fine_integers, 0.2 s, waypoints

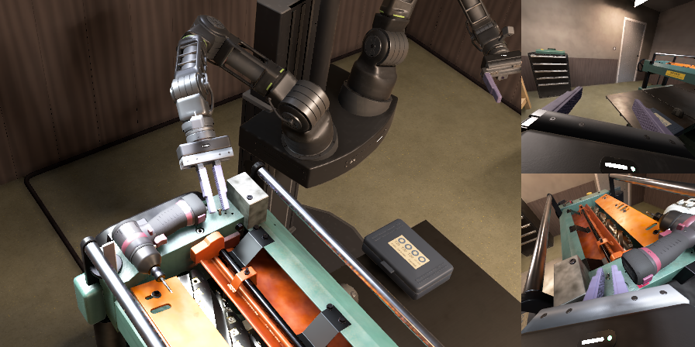R 177 -658 176, 71 -39 -59, -48 -88 0, 18. L 455 275 128, 76 -63 -14, -65 -75 -15, 110. Camera 858 -1438 1269, -43 58 -69, 76 64 7
17697,-65811,17634,25311,-6540,12960,1759,45519,27546,12769,19472,-8733,17947,11000

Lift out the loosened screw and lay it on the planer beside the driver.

17650,-65851,17655,25300,-6545,12957,1759,45521,27569,12763,19475,-8729,17941,11000
